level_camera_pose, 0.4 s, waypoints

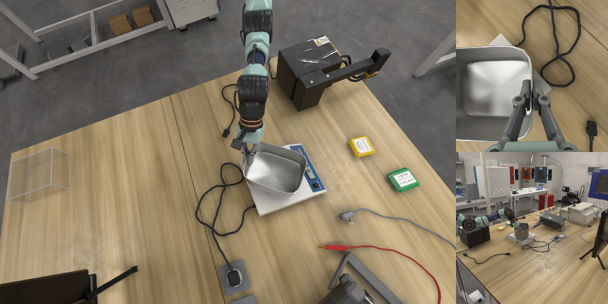R -22 632 236, -12 86 -49, -93 9 37, 3. Base. Camera 766, -13 91 39, 99 14 0
R494658309488586451407509537003 B500500500

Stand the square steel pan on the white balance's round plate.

R494659309488586451407509537027
